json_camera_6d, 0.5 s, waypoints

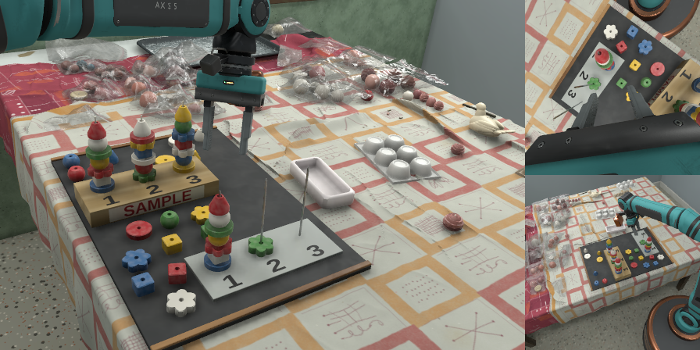R -64 -51 912, -11 97 20, -98 -14 12, 52. Camera 636, 7 -85 -52
{"arm": {"position": [-0.064, -0.051, 0.912], "rotation": [-0.140, 0.181, -0.973, -0.984, -0.136, 0.116], "gripper": 0.052}}

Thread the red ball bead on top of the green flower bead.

{"arm": {"position": [-0.239, -0.120, 0.979], "rotation": [-0.553, 0.056, -0.831, -0.787, -0.363, 0.499], "gripper": 0.049}}
